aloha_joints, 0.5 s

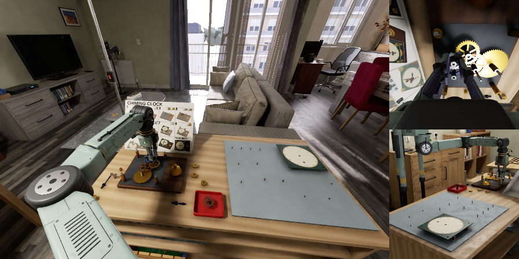R joints -50 94 88 77 -93 -93 77, 820 115 74, 0 0 -100, -97 26 0, 20. Torso joints 587. Base. Camera 243 -14 606, 82 -13 -56, -16 -99 0
[-0.867, 1.635, 1.535, 1.348, -1.626, -1.618, 1.352, 0.16, 0.587, 0.000, 0.000, 0.000]

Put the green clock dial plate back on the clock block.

[-0.851, 1.695, 1.473, 1.356, -1.672, -1.690, 1.319, 0.16, 0.587, 0.000, 0.000, 0.000]
